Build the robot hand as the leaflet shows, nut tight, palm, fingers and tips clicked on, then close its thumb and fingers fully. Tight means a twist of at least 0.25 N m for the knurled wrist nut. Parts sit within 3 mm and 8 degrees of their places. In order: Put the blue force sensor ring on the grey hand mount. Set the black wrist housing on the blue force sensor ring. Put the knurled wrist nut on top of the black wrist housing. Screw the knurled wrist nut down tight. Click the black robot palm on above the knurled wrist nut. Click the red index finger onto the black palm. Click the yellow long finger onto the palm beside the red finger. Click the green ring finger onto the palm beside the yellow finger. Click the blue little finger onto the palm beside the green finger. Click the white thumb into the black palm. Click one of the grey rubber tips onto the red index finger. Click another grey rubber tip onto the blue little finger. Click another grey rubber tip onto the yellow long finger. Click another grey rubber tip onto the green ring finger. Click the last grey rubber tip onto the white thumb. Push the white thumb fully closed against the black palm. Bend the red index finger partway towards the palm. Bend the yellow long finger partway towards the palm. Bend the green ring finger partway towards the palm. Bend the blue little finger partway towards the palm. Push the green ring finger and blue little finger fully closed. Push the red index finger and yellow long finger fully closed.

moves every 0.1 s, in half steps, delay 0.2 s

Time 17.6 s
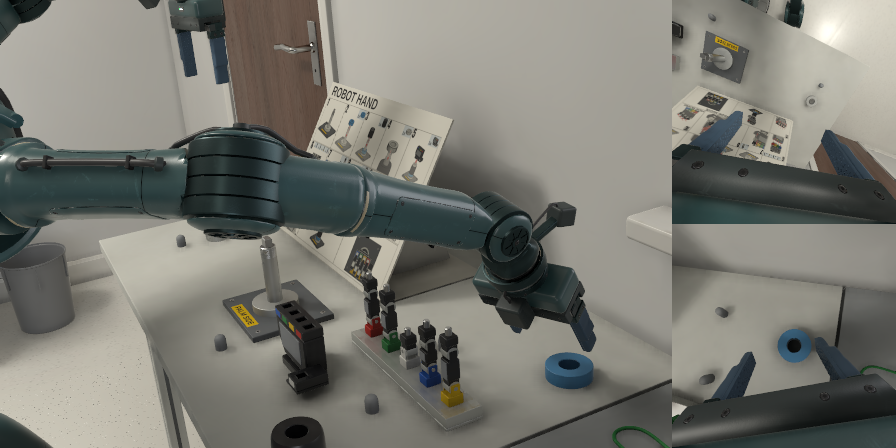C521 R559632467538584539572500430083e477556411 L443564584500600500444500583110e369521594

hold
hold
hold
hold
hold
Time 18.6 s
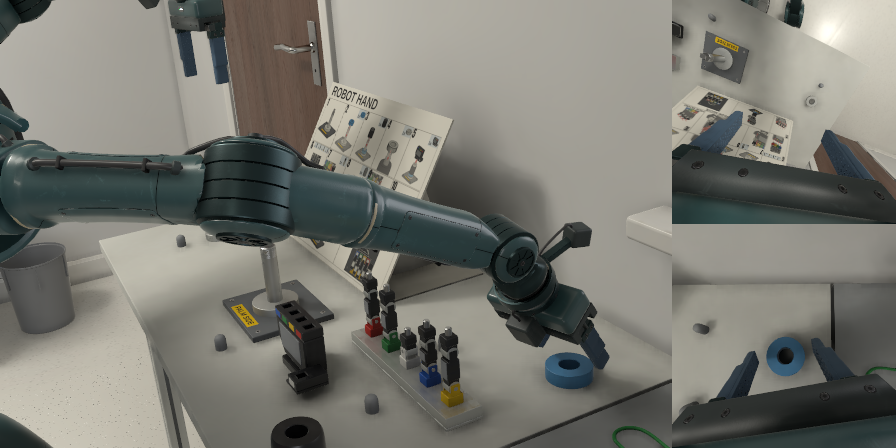C521 R563638467543582537564500423073e479560416 L443564584500600500444500583110e369521594

hold
hold
R498500500500500500474
hold
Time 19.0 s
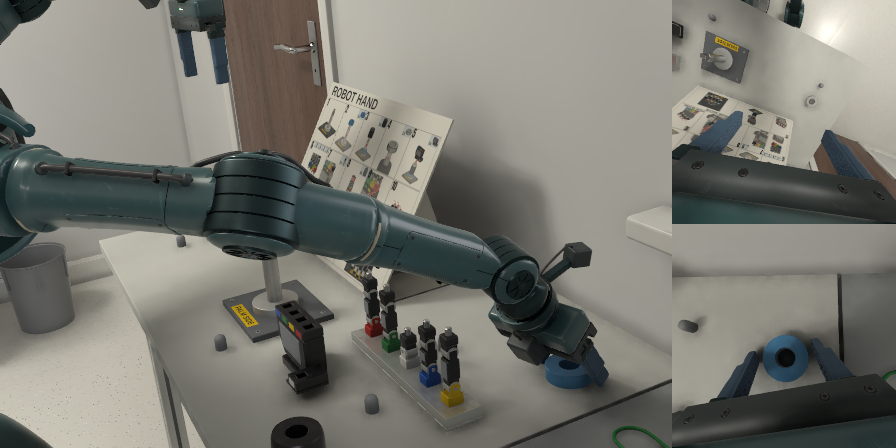C521 R564644468544582537564500423073e480564418 L443564584500600500444500583110e369521594

hold
hold
hold
hold
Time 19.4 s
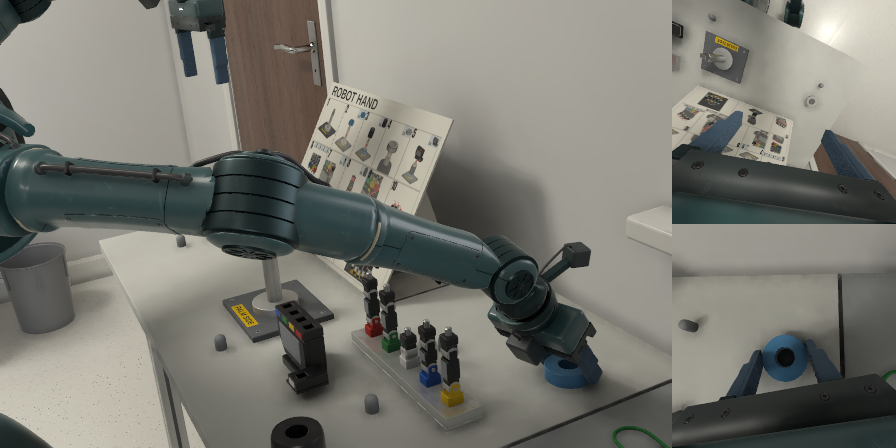C521 R563644468544582537564500423057e480564418 L443564584500600500444500583110e369521594

R500500500500500500490
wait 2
R500498500
R500490500
R500464500
R500442500
R500454500
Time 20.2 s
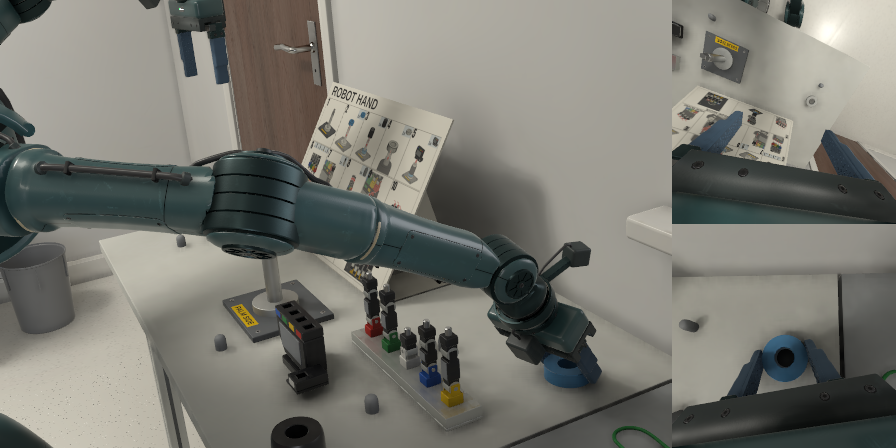C521 R563643468544582537564500423057e480563418 L443564584500600500444500583110e369521594

R500484500
hold
hold
R479486515502492500500
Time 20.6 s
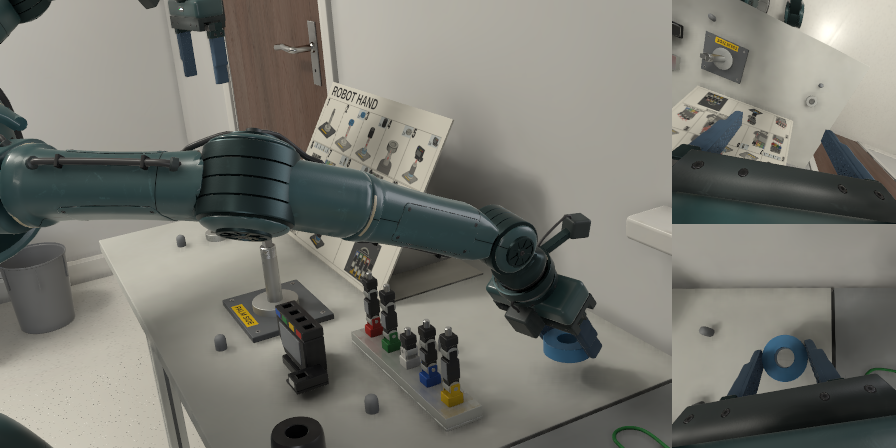C521 R563635468544582537564500423057e479558416 L443564584500600500444500583110e369521594

R455470530502486500500e489484466
R435458542500480500500
R425450551500474500500
R419448554500472500500e484484464
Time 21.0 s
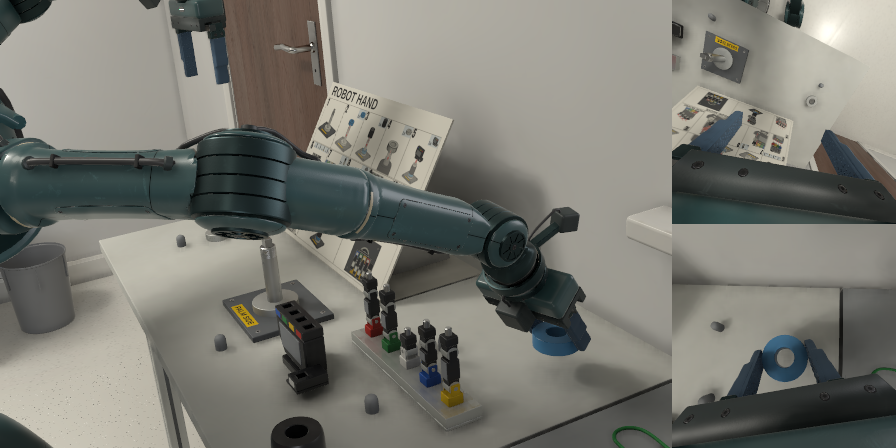C521 R559632471542582539568500427057e478557412 L443564584500600500444500583110e369521594

R415448555500472502500
R417448554500474502500
R417448554500472500500
R415450555500472500500
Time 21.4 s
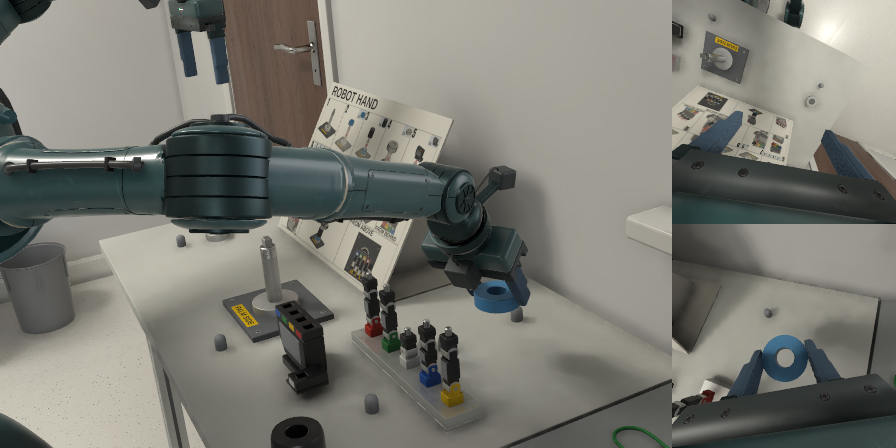C521 R542621482534582546581500442057e474552404 L443564584500600500444500583110e369521594

R412454556500472502500
R410462558500472502500
R408470560500472502500
R408480558500472500500e506480517
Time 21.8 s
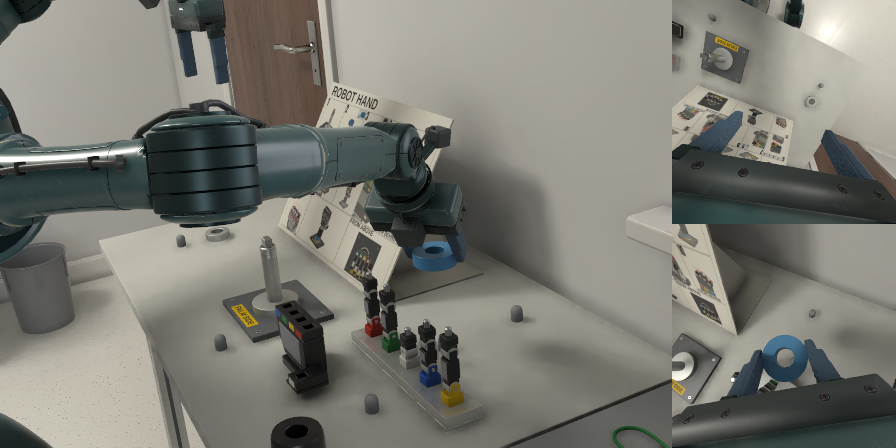C521 R523610493524582552591500459057e473549402 L443564584500600500444500583110e369521594

R406488559500470500500
R406498559500472502500
R404504559500472502500
R406506559500472500500
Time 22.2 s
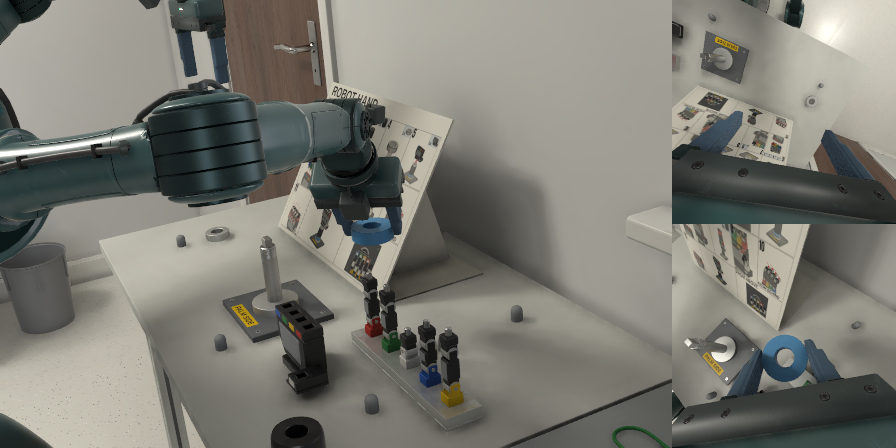C521 R503605506512582556598499480057e474546406 L443564584500600500444500583110e369521594

R404506559500472500500e517488550
R406508557502474502500e514486558
R411508554502476502500
R426506544500478500500
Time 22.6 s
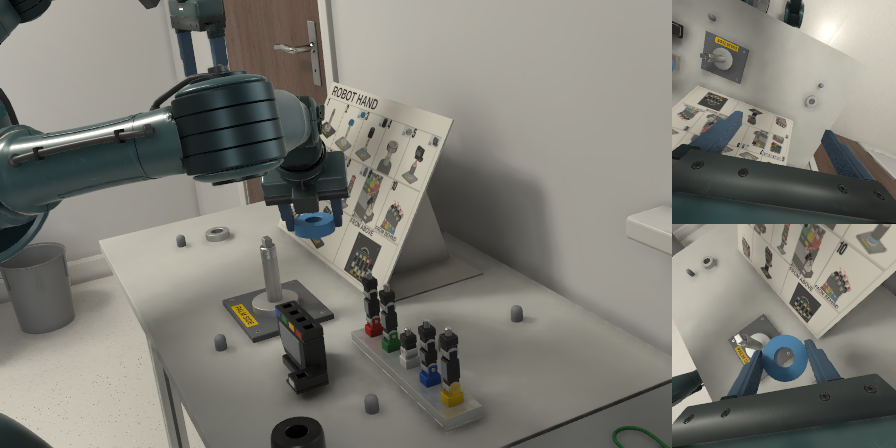C521 R483607519500582557600500500057e478544415 L443564584500600500444500583110e369521594

R443504532500484500500
R469502517500492500500
hold
hold
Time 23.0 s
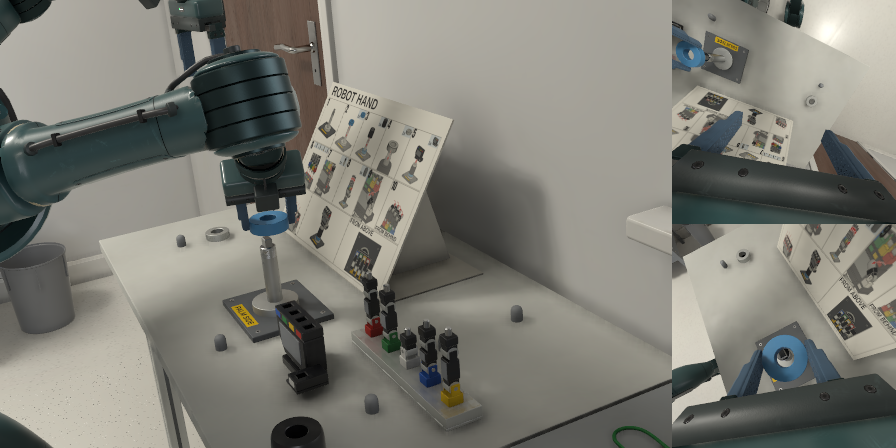C521 R466608529491582556599500516057e480542426 L443564584500600500444500583110e369521594

hold
hold
R500512502
R503524503
R501530504
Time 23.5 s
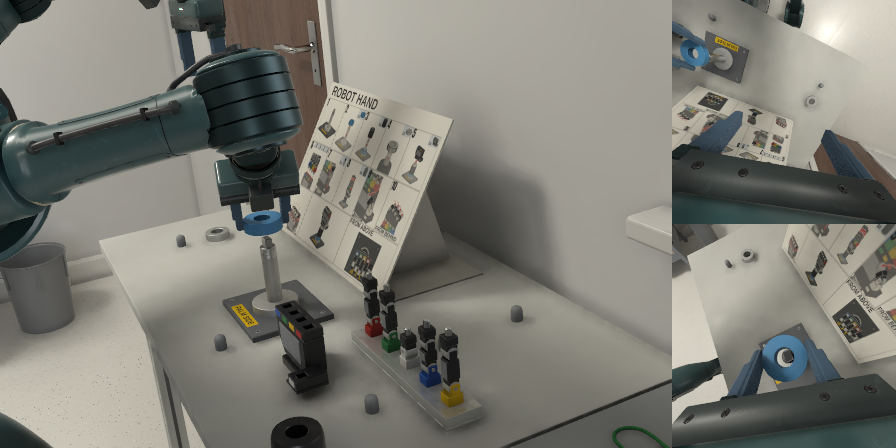C521 R465608530490582556599500517057e480542427 L443564584500600500444500583110e369521594

R500530502
R500530498
R500526498
R500516500
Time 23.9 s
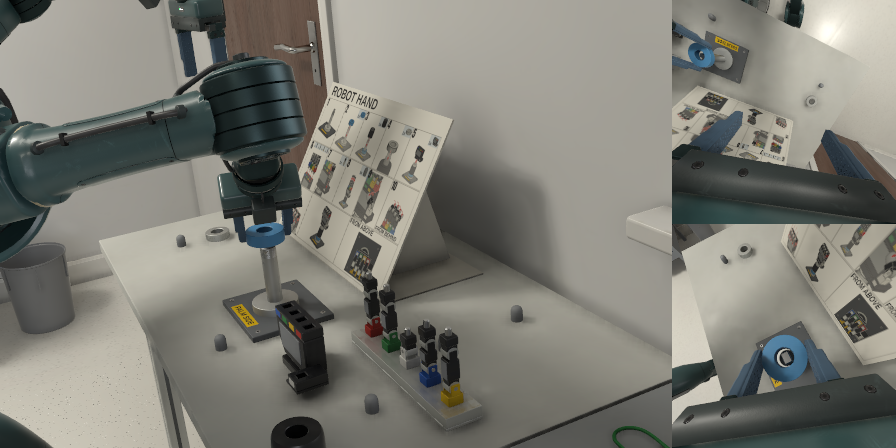C521 R465614530490582556599500517057e481545429 L443564584500600500444500583110e369521594

R498508498
hold
hold
R498520498500498502500
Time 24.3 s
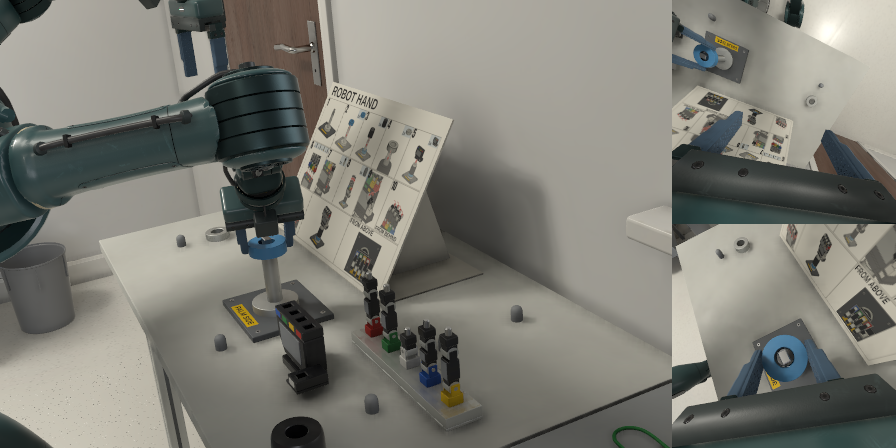C521 R466618530491582556599500517057e481547430 L443564584500600500444500583110e369521594

R498542498e503516514
R498558498
R498560498
R498556498
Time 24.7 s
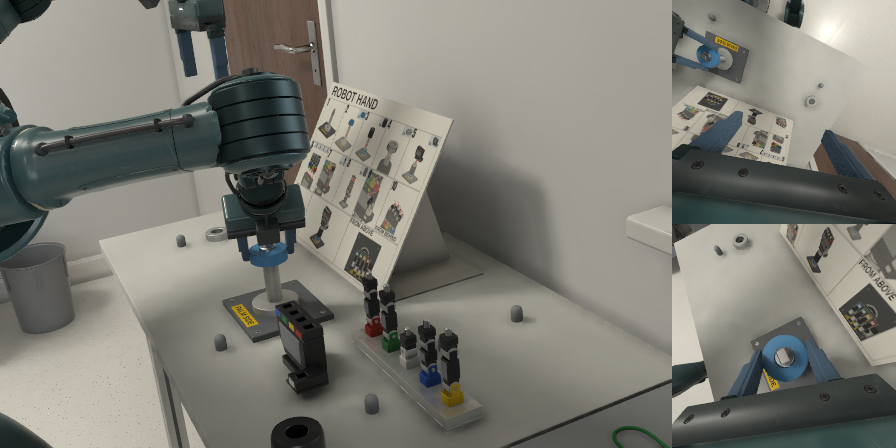C521 R466623530490582557598500517057e481549431 L443564584500600500444500583110e369521594

R498550498
R498540498
R498528498
R498514498
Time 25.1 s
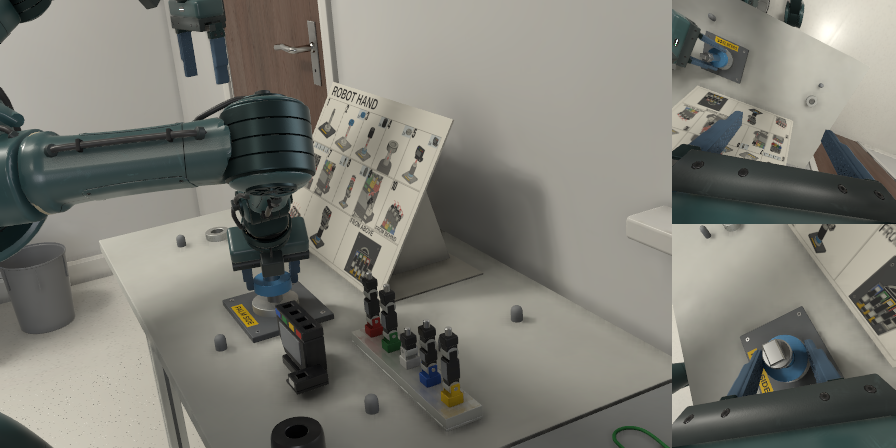C521 R466633530490582557598500517057e482555434 L443564584500600500444500583110e369521594

hold
hold
R498504498498500500517
hold
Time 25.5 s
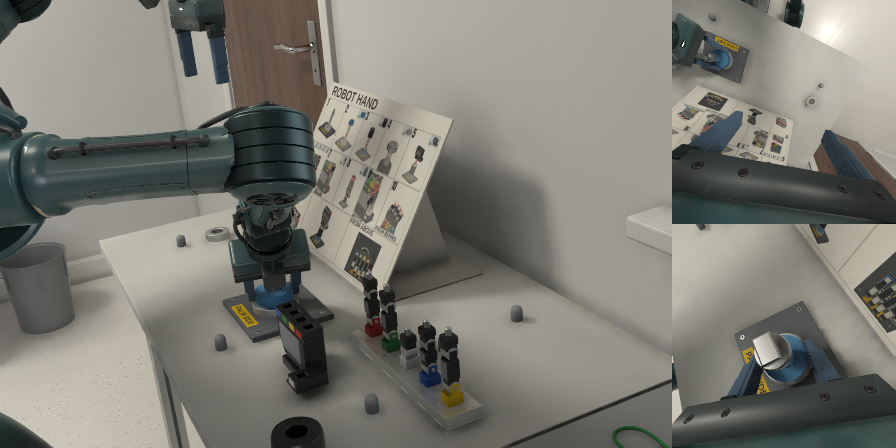C521 R466638530490582557598500517057e482557434 L443564584500600500444500583110e369521594

hold
hold
hold
hold
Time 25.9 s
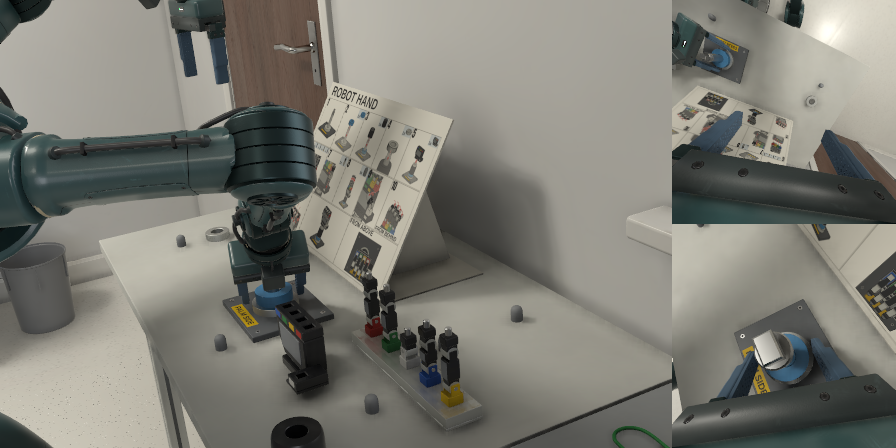C521 R465639530490582556598500517074e482557435 L443564584500600500444500583110e369521594

R503476485e498478482
R507452466500500500510
R510442443496500499500
R511446426492500500500
R512452412487500499500
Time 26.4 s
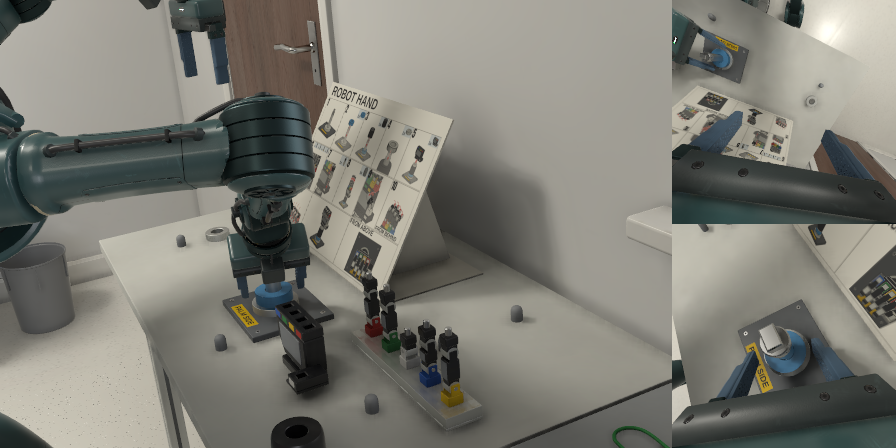C521 R466634527490582556598500517079e482553430 L443564584500600500444500583110e369521594

R514458401483500497500
R515462397479500496500
R515464395479500496500e459504411
R514468393479500496500
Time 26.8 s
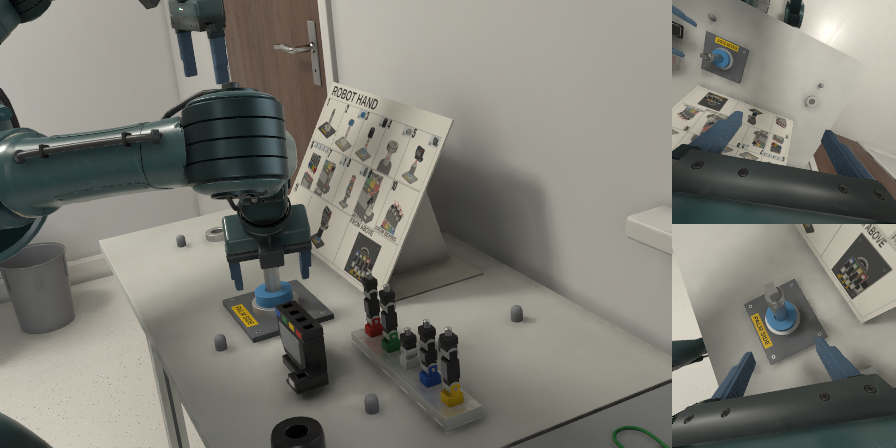C521 R469623508492587549599500517084e477548411 L443564584500600500444500583110e369521594

R516474390477502497500
R517484388477502497500
R517496386477500497500
R517510386477500497500
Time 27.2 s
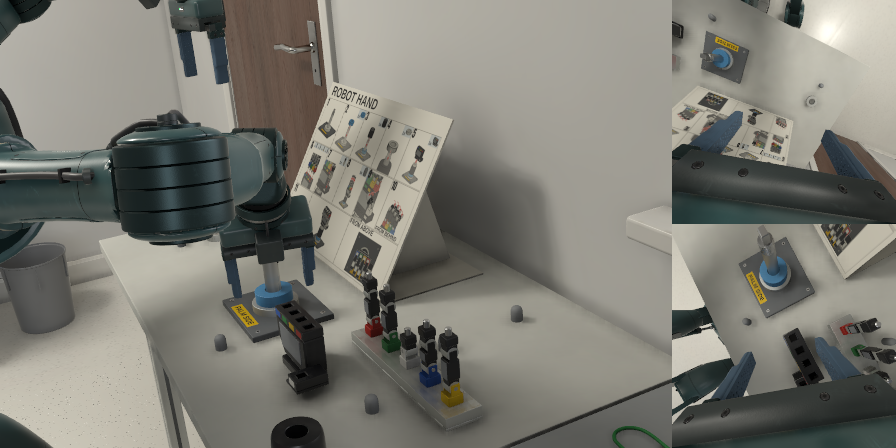C521 R472615485494593536599500517084e467550392 L443564584500600500444500583110e369521594

R515522386477500497500
R515532388477500497500
R515536388479500496500
R518538390479500496500
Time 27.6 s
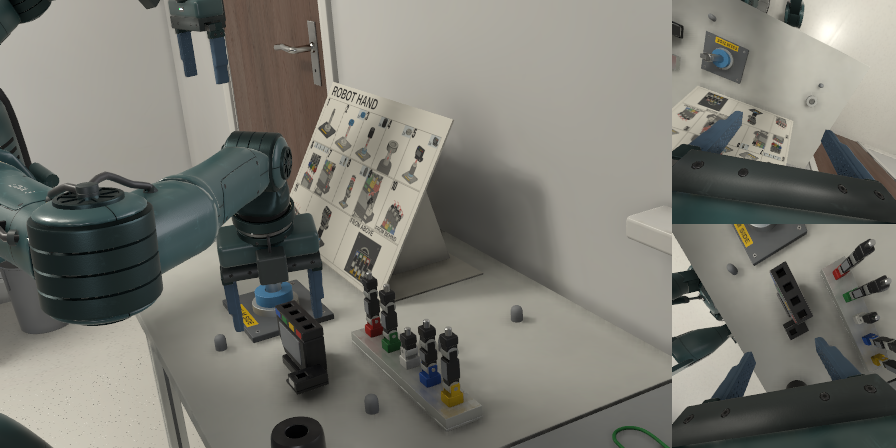C521 R474616464496597523599500517084e454558378 L443564584500600500444500583110e369521594

R515538395479500496500e443532471
R512532412481500498500e455526479
R511524434485502497500
R506512462
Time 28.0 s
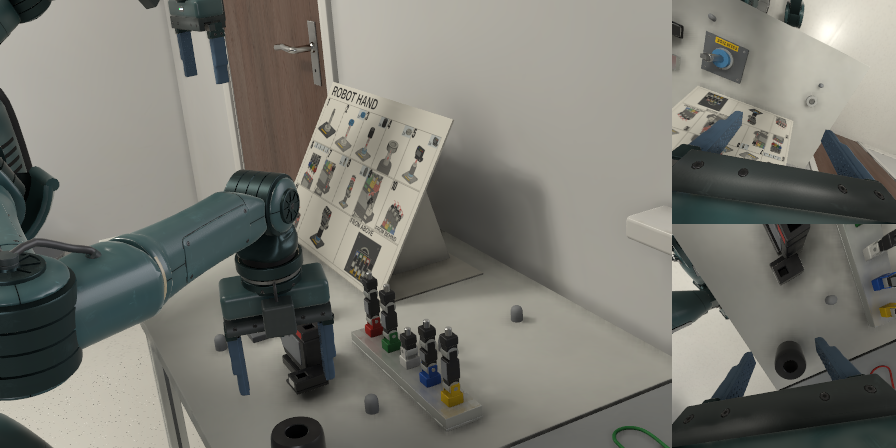C521 R478625438499600507599500517084e440566370 L443564584500600500444500583110e369521594

hold
hold
hold
R500502500
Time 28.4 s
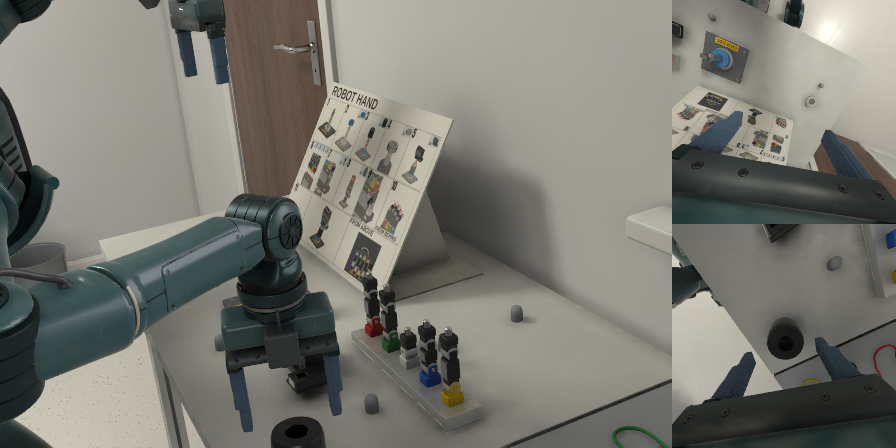C521 R479628429500600501599500516084e436568368 L443564584500600500444500583110e369521594

hold
hold
hold
R502524502500500500490
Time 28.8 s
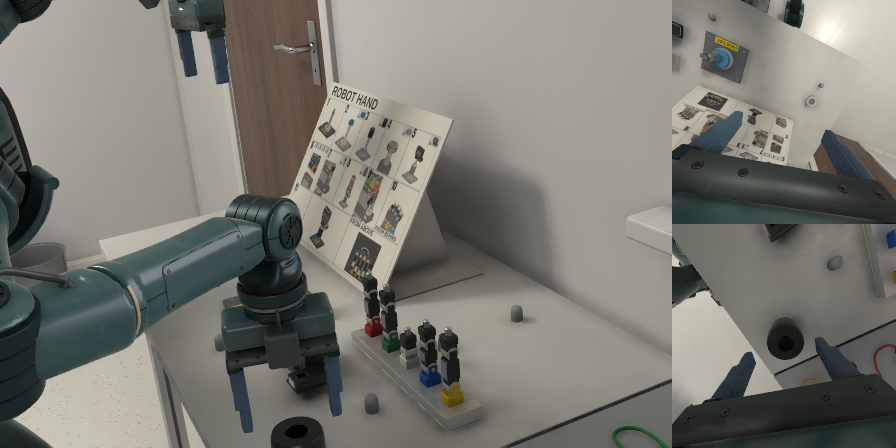C521 R479628429500600500599500516084e436568368 L443564584500600500444500583110e369521594

R502548502e516484507
R502556502e517478505
R500548502500498500500e520480508
R500528500
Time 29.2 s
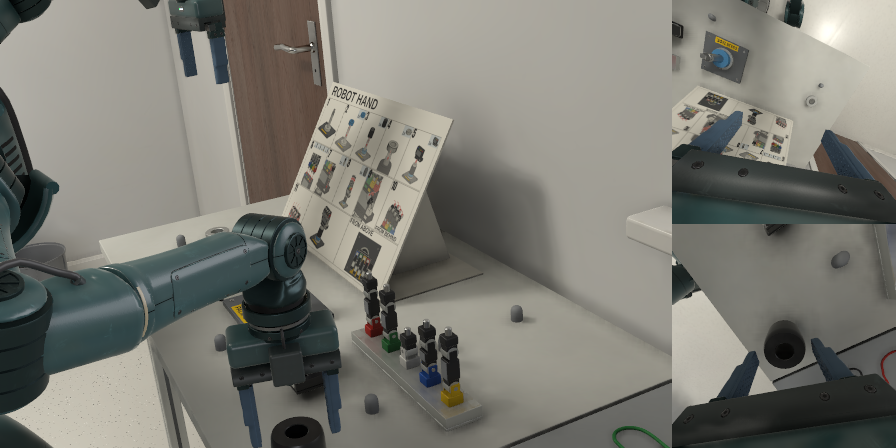C521 R479635429500600500599500516074e437566368 L443564584500600500444500583110e369521594

hold
hold
R500500500500500500474
hold
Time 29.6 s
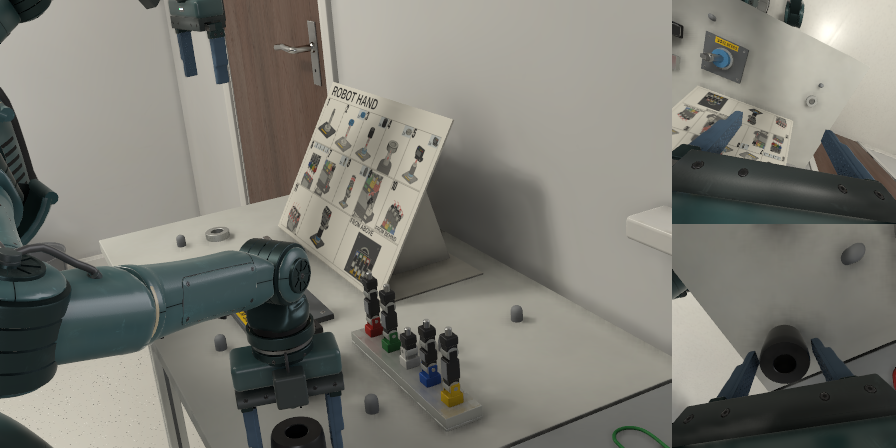C521 R480640429500600500599500517074e440563369 L443564584500600500444500583110e369521594

hold
hold
hold
hold
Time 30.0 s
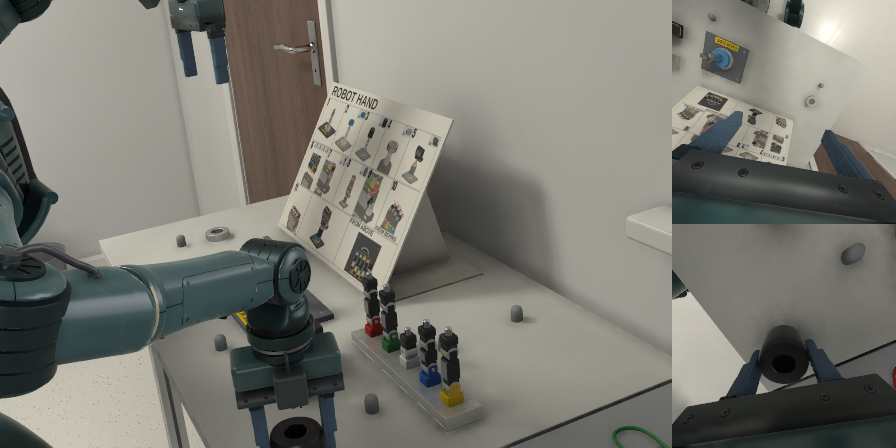C521 R480640429500600500599500517058e440563369 L443564584500600500444500583110e369521594

R500500500500500500490
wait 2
R500498502
R500490502
R500464500
R500442500
R500456500
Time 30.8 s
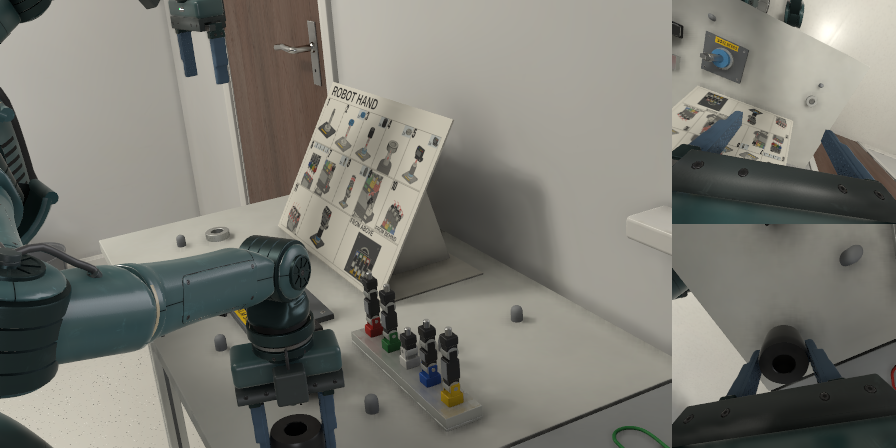C521 R480638429500600500599501517058e440563369 L443564584500600500444500583110e369521594

hold
hold
hold
R496484521
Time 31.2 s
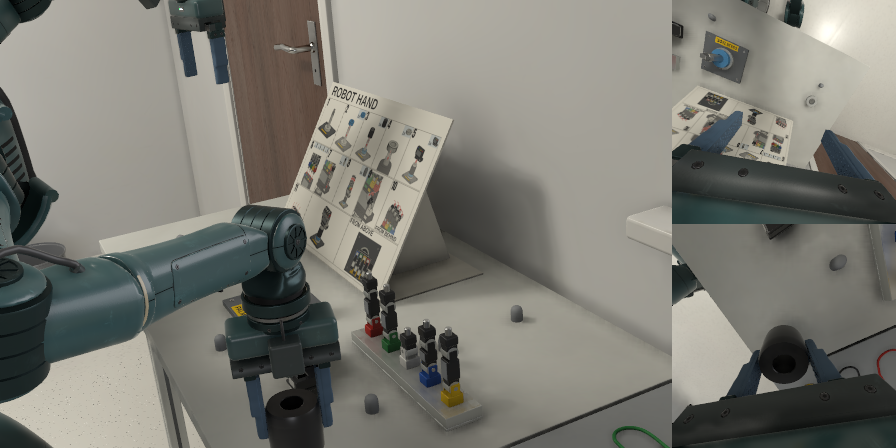C521 R480631429500600500599500517058e438564368 L443564584500600500444500583110e369521594

R493468546
R492454567
R490448578
R489442584502500500500
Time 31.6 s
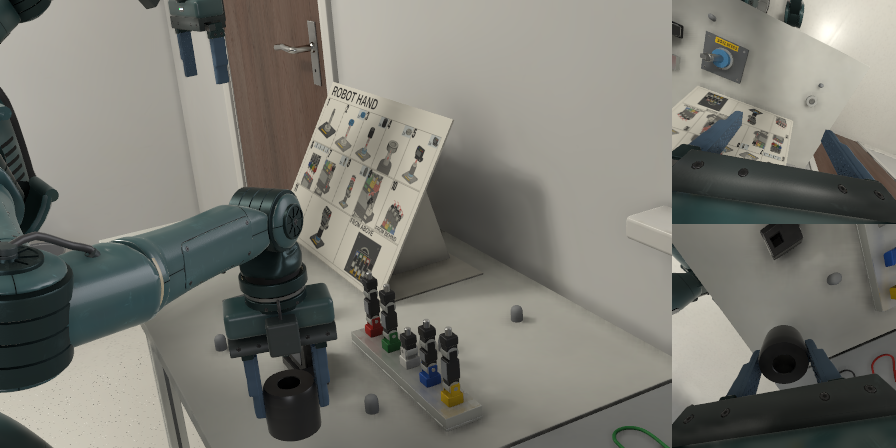C521 R479626436500600500599500517058e441563370 L443564584500600500444500583110e369521594

R489442584
R489442584
R488444586e564454568
R486450589e561452577
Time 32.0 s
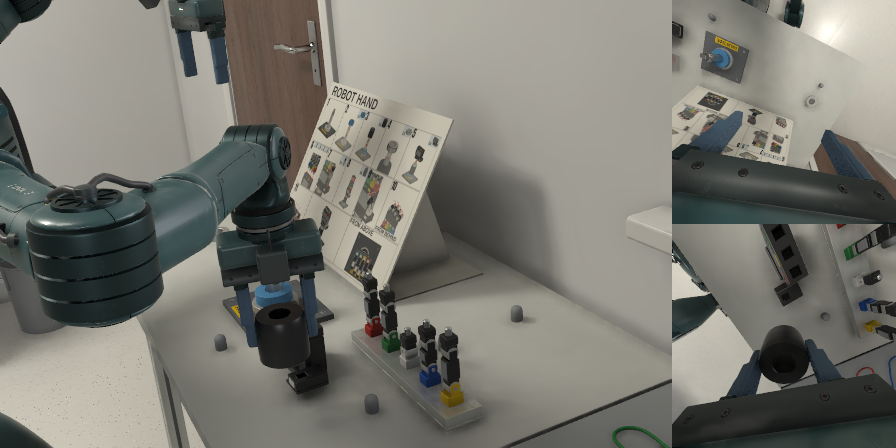C521 R476614453500600500599500517058e456557379 L443564584500600500444500583110e369521594

R488456590e556456580
R487466595e551458587
R486474599e543458597
R487482601
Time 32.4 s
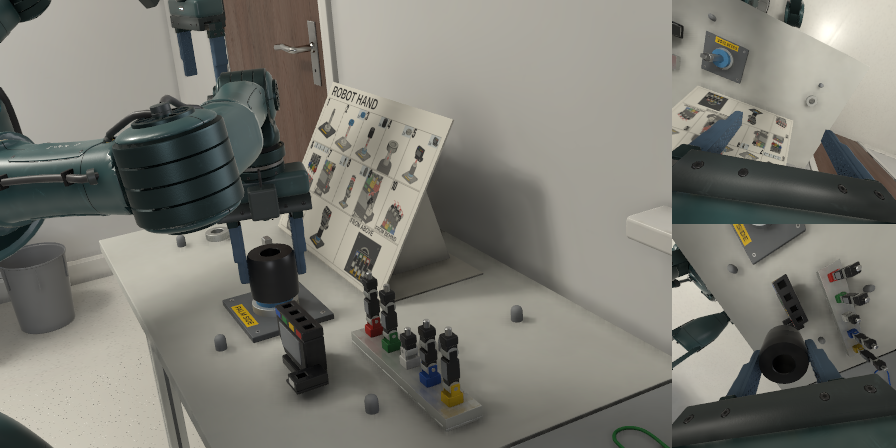C521 R474604473500600500599500517058e469547396 L443564584500600500444500583110e369521594

R487492601
R487502601
R485506601
R486506599e509490600
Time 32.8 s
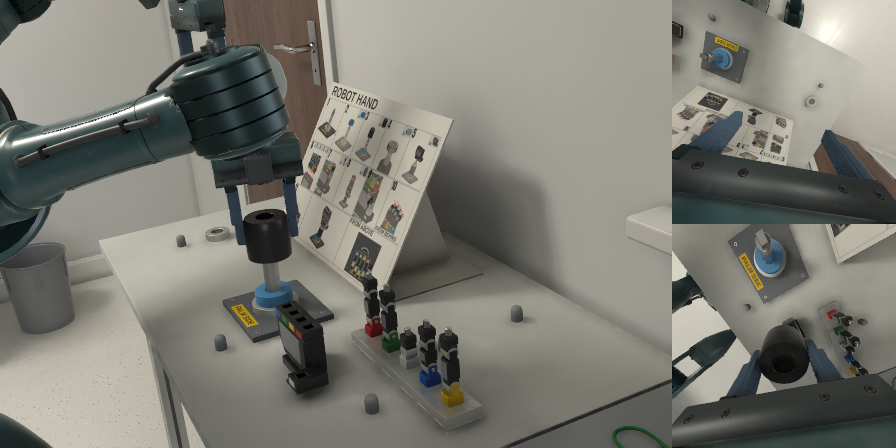C521 R471601495500600499599500517058e477540418 L443564584500600500444500583110e369521594

R488506597e502492596
R490506578e498498578
R492504557e496500556
R496502531
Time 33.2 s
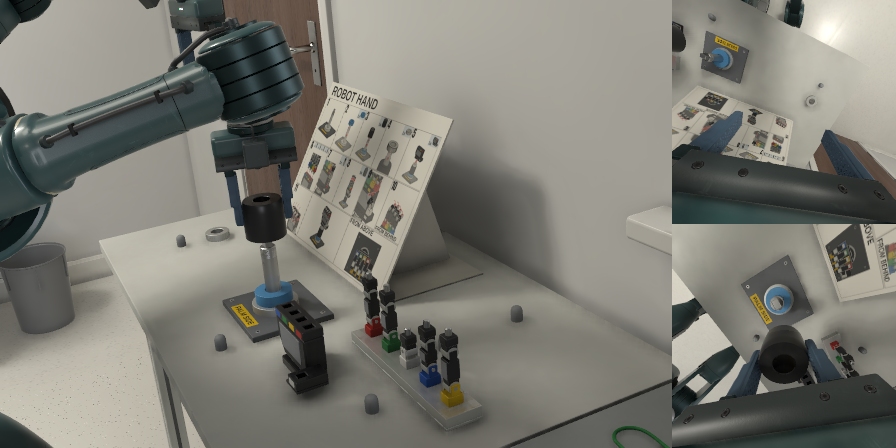C521 R467602516500600499599500517058e480538441 L443564584500600500444500583110e369521594

hold
hold
hold
hold
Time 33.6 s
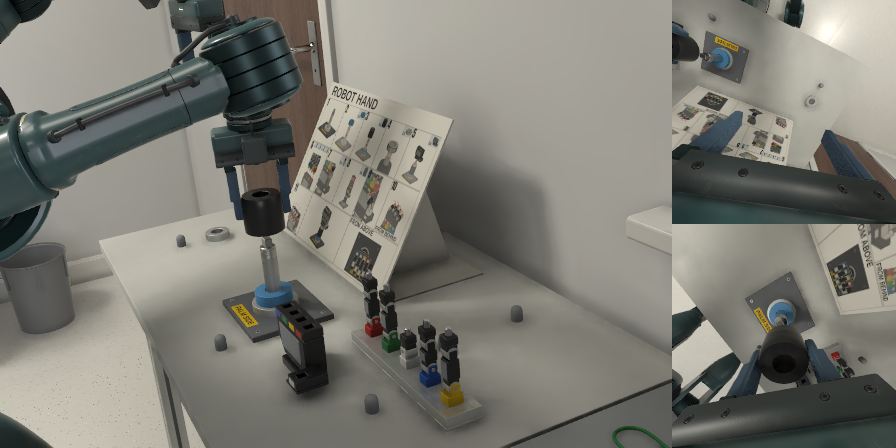C521 R467603522500600500599500517058e479538449 L443564584500600500444500583110e369521594

R496508519
R493520536
R494530530
R496536511
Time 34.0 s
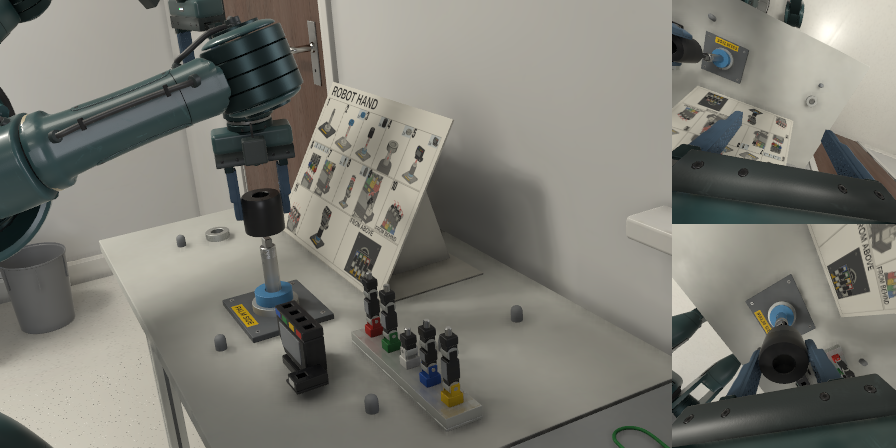C521 R466604525500600500599500517058e479538450 L443564584500600500444500583110e369521594

R498538502
R500536500
R500522500
hold
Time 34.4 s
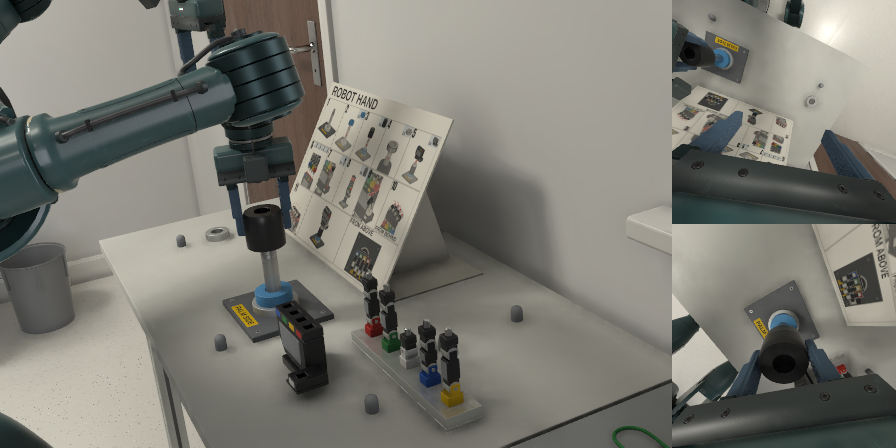C521 R465611527500600500599500517058e479542455 L443564584500600500444500583110e369521594

hold
hold
R499524496
R499548496
R497560497
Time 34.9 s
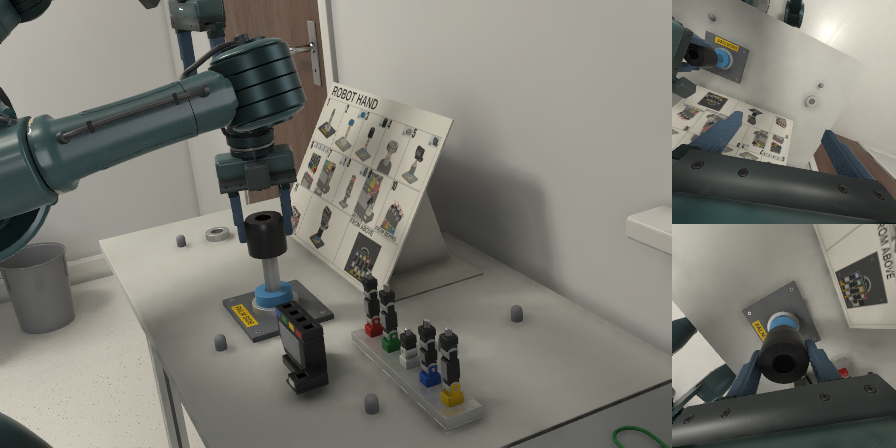C521 R466614528500600500599500517058e479544455 L443564584500600500444500583110e369521594

R497558497
R497546497
R497532497
R497520497
